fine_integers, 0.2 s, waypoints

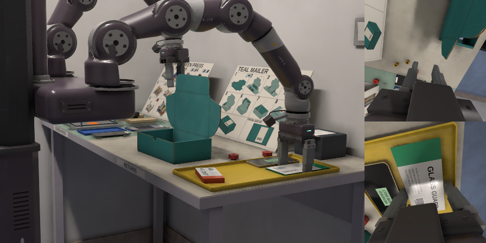R 549 -341 16, 0 0 -100, -7 -100 0, 88. L 497 184 209, 0 -11 -99, -100 -5 1, 34. Base. Camera -494 -1302 352, 56 81 -15, 83 -56 1
54893,-34082,1613,-31377,1092,-27,8791,49697,18427,20930,22112,-21121,1121,3427,0,0,0

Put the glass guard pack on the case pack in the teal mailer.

54903,-33876,1605,-31379,1107,-130,8629,49655,18443,20940,22113,-21122,1127,3427,-1,-1,0
